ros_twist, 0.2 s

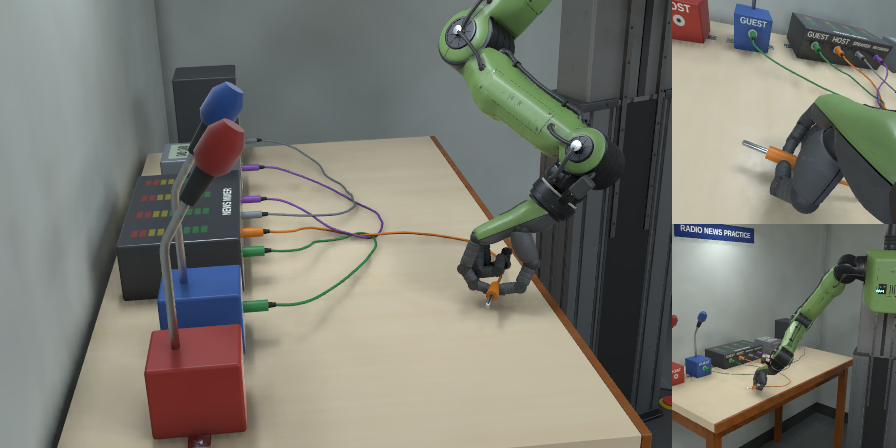R 238 -505 816, 22 -24 -94, -70 -71 2, 1, tips 18 34 106, 18 57 107, 7 44 67, -10 40 59. Base. Camera 1121 -1115 1361, -85 37 -38, 41 91 -3

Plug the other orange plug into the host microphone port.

twist: {linear: {x: 0.033, y: -0.002, z: 0.170}, angular: {x: -0.24, y: -0.09, z: 0.00}}
gripper: {position: 0.000}
thumb: {thumb_x: 0.000, thumb_y: 0.000, thumb_z: 0.000}
index: {index_x: 0.000, index_y: -0.005, index_z: -0.002}
middle: {middle_x: 0.000, middle_y: 0.000, middle_z: -0.005}
ring: {ring_x: 0.000, ring_y: 0.002, ring_z: -0.005}
cmd_vel: {linear: {x: 0.000, y: 0.000}, angular: {z: 0.00}}
